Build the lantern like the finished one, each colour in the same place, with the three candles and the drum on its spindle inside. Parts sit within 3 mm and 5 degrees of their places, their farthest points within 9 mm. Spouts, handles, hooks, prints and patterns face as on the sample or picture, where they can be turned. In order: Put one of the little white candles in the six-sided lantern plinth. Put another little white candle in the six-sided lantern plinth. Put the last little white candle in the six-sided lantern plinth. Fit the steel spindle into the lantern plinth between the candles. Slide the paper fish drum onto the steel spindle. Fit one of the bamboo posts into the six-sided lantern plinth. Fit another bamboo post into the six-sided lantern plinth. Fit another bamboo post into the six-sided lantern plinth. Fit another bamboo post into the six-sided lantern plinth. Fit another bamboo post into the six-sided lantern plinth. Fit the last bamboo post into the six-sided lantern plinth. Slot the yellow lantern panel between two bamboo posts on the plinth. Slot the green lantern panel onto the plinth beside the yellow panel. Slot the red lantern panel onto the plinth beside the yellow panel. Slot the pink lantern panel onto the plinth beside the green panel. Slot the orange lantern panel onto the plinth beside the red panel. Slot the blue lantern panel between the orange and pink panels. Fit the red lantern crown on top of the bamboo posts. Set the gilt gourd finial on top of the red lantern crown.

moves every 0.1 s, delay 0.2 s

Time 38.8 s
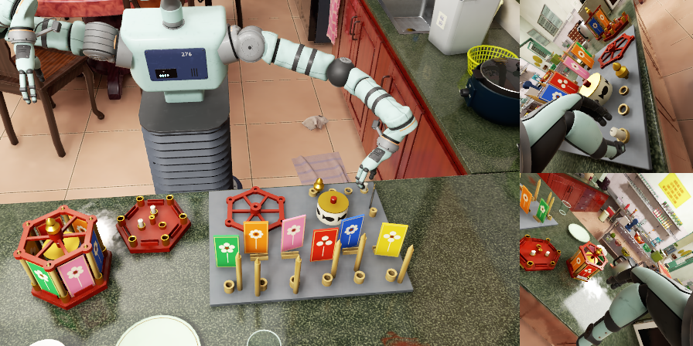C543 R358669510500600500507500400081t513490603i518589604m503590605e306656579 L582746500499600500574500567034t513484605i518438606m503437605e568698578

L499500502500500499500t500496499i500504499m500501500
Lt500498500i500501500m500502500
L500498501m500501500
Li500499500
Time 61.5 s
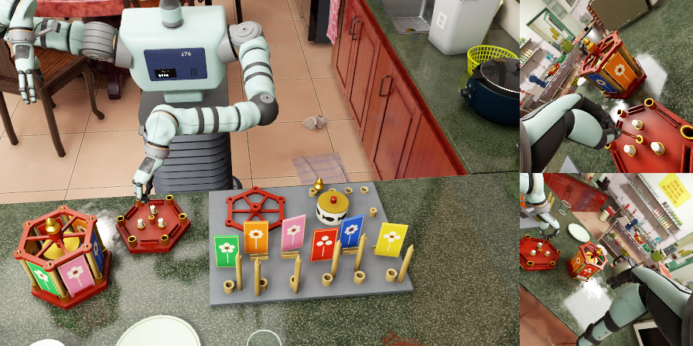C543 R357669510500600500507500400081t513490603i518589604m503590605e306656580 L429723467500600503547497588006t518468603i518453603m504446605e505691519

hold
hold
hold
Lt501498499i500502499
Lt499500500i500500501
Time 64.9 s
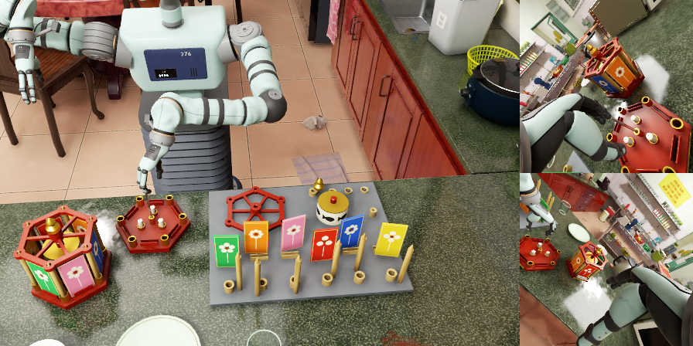C543 R357669510500600500507500400081t513490603i518589604m503590605e306656580 L432718473500600500547499588044t513489604i518433605m504432605e511689520

hold
L501500502499500501500
hold
L501499501
L501499501
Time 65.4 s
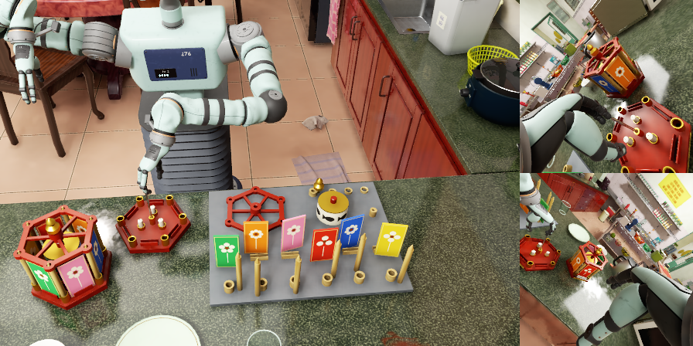C543 R357669510500600500507500400081t513490603i518589604m503590605e306656580 L432719473500600500547500588044t513489604i518433605m504432605e512690520

L500501502
L500502502
L501502501
L501503501
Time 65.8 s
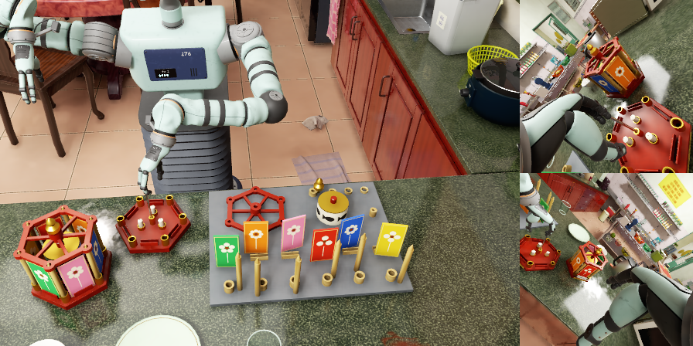C543 R357669510500600500507500400081t513490603i518589604m503590605e306656580 L432719473499600499547501588044t513489604i518433605m504432605e512690520

L501504501
L501504501
L502504501
L502505501
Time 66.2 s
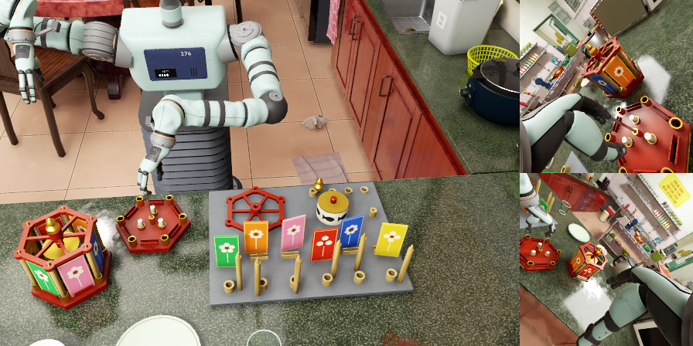C543 R358669510500600500507500400081t513490603i518589604m503590605e306656580 L432720473499600499547501588044t513489604i518433605m504432605e512691520

L501506500
L501507501
L501508501
L501509501i500499500
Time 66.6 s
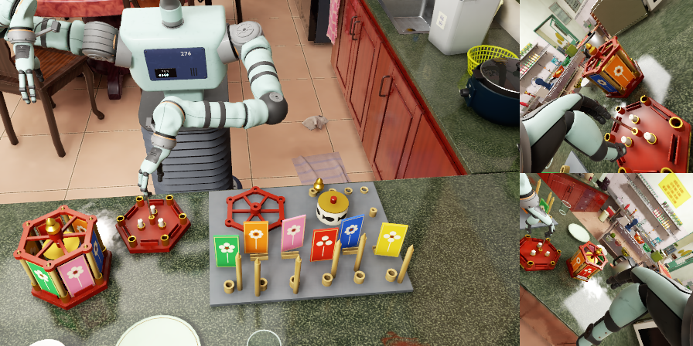C543 R358669510500600500507500400081t513490603i518589604m503590605e306656580 L432721473499600499547502588044t513489604i518433605m504432605e512692520

Li500499501
hold
Li500499501
hold
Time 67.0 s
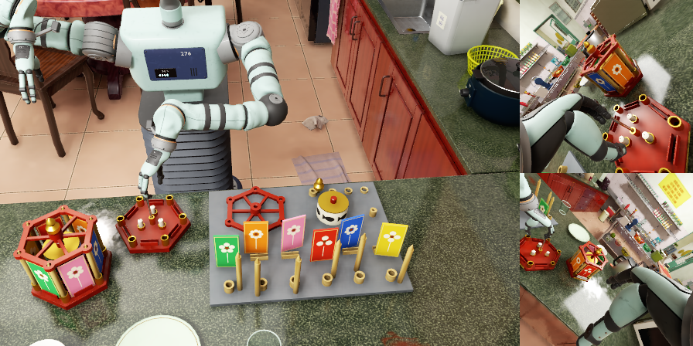C543 R358669510500600500507500400081t513490603i518589604m503590605e306656580 L431723473499600499547502588044t513489604i518432605m504432605e512693521

L502503501
L502505500
L502508500
L503509501
L503509501i501500500
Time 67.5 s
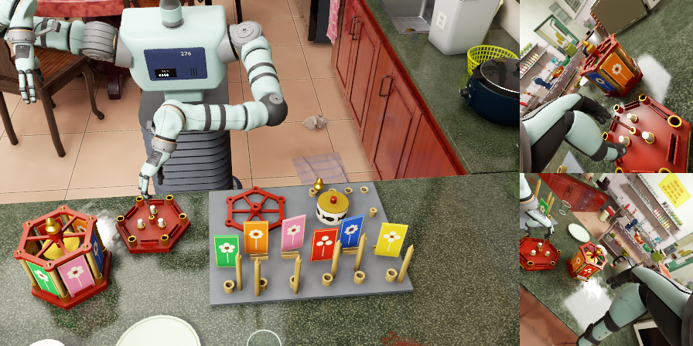C543 R358669510500600500507500400081t513490603i518589604m503590605e306656580 L432724473499600499547502588044t513489604i518432606m504432605e512693521

hold
hold
Li500501500
hold
hold
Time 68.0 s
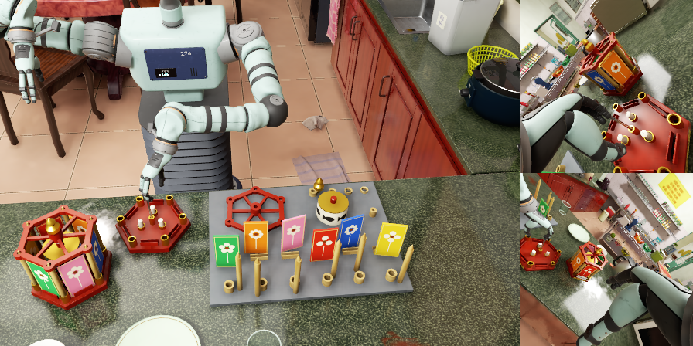C543 R357669510500600500507500400081t513490603i518589604m503590605e306656580 L432725473499600498547502588044t513489604i518432605m504432605e512694521

L501500501500500500500
L501496502
L502491501500500500500i500500501
L505488502
L516490503
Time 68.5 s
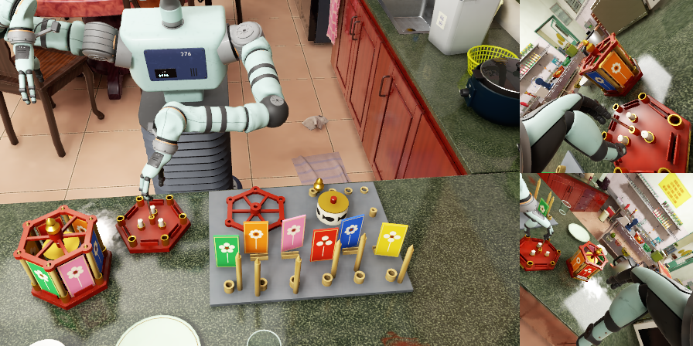C543 R358669510500600500507500400081t513490603i518589604m503590605e306656580 L432724473498600498547503588044t513489604i518432605m504432605e513693521

L528493503
L540496503
L548498503500501500500i500500499
L550500503
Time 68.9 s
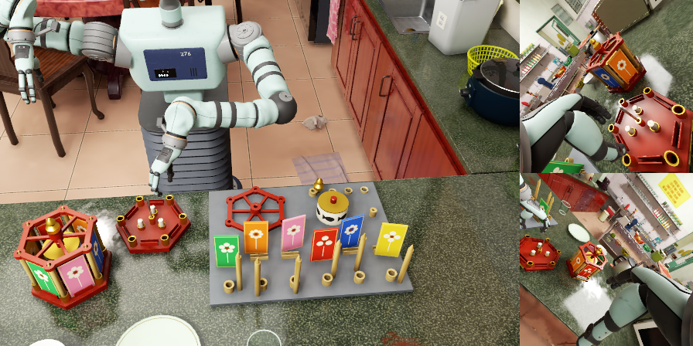C543 R357669510500600500507500400081t513490603i518589604m503590605e306656580 L443721474498600498547503588044t513489604i518432606m504432605e523692524

L550501503501501500500
L550500503e534503523
L550501503501501499500e532503525
L550502503
